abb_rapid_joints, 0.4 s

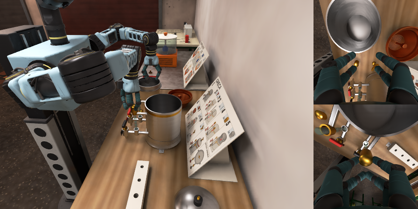R joints 111 26 -100 121 -68 84 -34, 311 -43 223, -10 -7 -99, 57 -82 0, 24, tips 19 -19 131, 19 21 131, -19 6 126, -19 -5 126. L joints 128 85 -125 129 -86 90 42, 363 321 201, 0 0 -100, 100 -1 0, 44, tips 19 30 131, 19 -30 131, -19 -30 131, -19 30 131. Torso joints 653. Base. Camera 492 -646 634, -9 83 -55, 100 10 -2
T_ROB_R: MoveAbsJ [110.6,25.8,-100.1,120.7,-68.3,83.9,-33.6], vmax, fine, tool0;
T_ROB_R: g_MoveTo 23.7;
T_ROB_R: Set_thumb [18.9,-19.3,130.6];
T_ROB_R: Set_index [18.6,20.6,130.9];
T_ROB_R: Set_middle [-18.6,5.7,125.8];
T_ROB_R: Set_ring [-18.6,-5.4,125.8];
T_ROB_L: MoveAbsJ [127.7,84.9,-124.5,128.7,-85.7,90.1,42.3], vmax, fine, tool0;
T_ROB_L: g_MoveTo 43.8;
T_ROB_L: Set_thumb [18.6,30.1,131.1];
T_ROB_L: Set_index [18.6,-29.9,131.1];
T_ROB_L: Set_middle [-18.6,-29.9,131.1];
T_ROB_L: Set_ring [-18.6,30.0,131.0];
Set_torso [653.1];
Set_base [0.0,0.0,0.0];

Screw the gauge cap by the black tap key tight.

T_ROB_R: MoveAbsJ [116.6,26.9,-105.3,122.0,-64.3,72.7,24.7], vmax, fine, tool0;
T_ROB_R: g_MoveTo 8.6;
T_ROB_R: Set_thumb [18.6,-0.4,122.9];
T_ROB_R: Set_index [18.6,-6.9,118.4];
T_ROB_R: Set_middle [-18.6,-4.9,120.2];
T_ROB_R: Set_ring [-18.6,5.2,120.2];
T_ROB_L: MoveAbsJ [127.8,84.8,-124.5,128.8,-85.6,90.1,42.4], vmax, fine, tool0;
T_ROB_L: g_MoveTo 43.7;
T_ROB_L: Set_thumb [18.6,30.1,131.5];
T_ROB_L: Set_index [18.6,-29.9,131.5];
T_ROB_L: Set_middle [-18.6,-29.9,131.4];
T_ROB_L: Set_ring [-18.6,30.0,131.4];
